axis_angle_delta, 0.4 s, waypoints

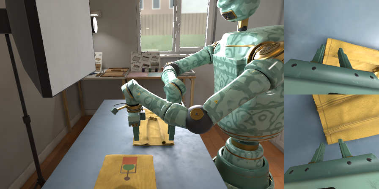R 399 126 48, 6 -2 -100, 0 -100 2, 42. L 550 127 47, -5 -2 -100, 1 -100 2, 40. Base. Camera 491 846 461, 4 -95 -30, -100 -3 -2

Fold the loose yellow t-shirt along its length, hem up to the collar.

right position: -0.1 -0.1 -3.3; rotation: -1.00 0.03 0.00 3.1
left position: 0.3 0.1 -3.3; rotation: -1.00 -0.01 -0.06 2.7
base: 0.0 0.0 0.0
